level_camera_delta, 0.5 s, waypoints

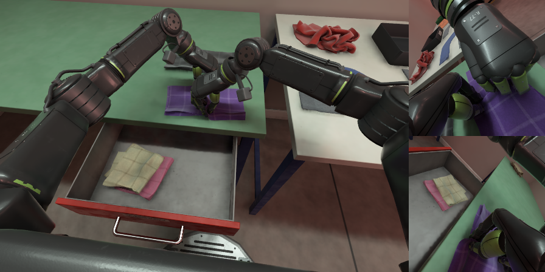R 1 457 409, -2 100 7, -100 -2 5, 1, tips 15 34 125, 22 48 125, 5 52 127, -13 47 122, -28 49 109. L 4 458 508, 0 100 0, -100 0 5, 0, tips 15 -37 126, 21 -52 126, 4 -51 126, -13 -47 122, -28 -49 109. Base. Head 7 56. Camera 1295, 0 83 56, 100 0 0

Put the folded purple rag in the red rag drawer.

R500487499500500500499t502523492i498492496m500493497r500499500l500501500 L499487501500500500500t502477491i499513495m501507497r500500500l500499500 B500500500
